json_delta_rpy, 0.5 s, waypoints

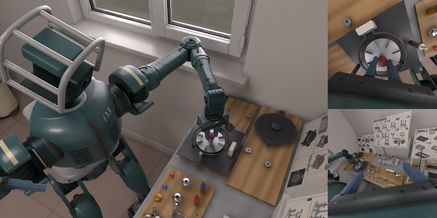R 315 -243 458, 56 68 -47, 73 -67 -10, 110. L 297 381 104, 0 1 -100, -41 -91 -1, 27. Base. Camera 672 -185 994, -51 45 -74, 70 71 -6

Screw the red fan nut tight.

{"right": {"position": {"x": 0.1, "y": -0.4, "z": -0.1}}, "left": {"position": {"x": -0.5, "y": -0.2, "z": 0.0}, "rotation": {"roll": 0.0, "pitch": 0.0, "yaw": 9.6}, "grip": 0.38}, "base": {"forward": -0.1, "left": -0.1, "turn_left": 0.0}}
